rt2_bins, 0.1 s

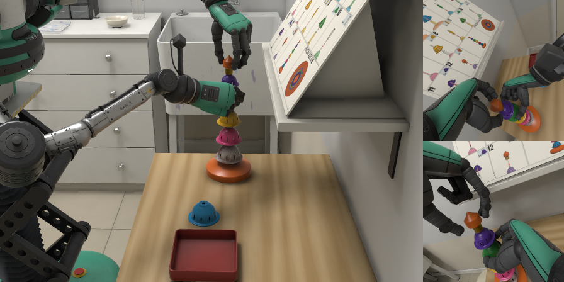R 587 2 211, 23 81 -54, 96 -26 1, 23, tips 16 20 125, 16 71 126, 6 45 63, -10 43 56, -22 42 51. L 586 9 305, 1 2 -100, -69 72 1, 36, tips 15 -21 124, 24 -72 125, 7 -73 126, -10 -41 66, -21 -39 59. Base. Camera 590 -1102 653, -4 89 -45, 100 4 -1

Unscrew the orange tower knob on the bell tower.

0 128 128 128 128 128 128 233 128 128 128 128 128 128 128 128 128 128 128 128 128 128 128 128 128 128 128 128 90 159 128 128 128 128 128 128 128 128 128 128 128 128 128 128 128 128 128 128
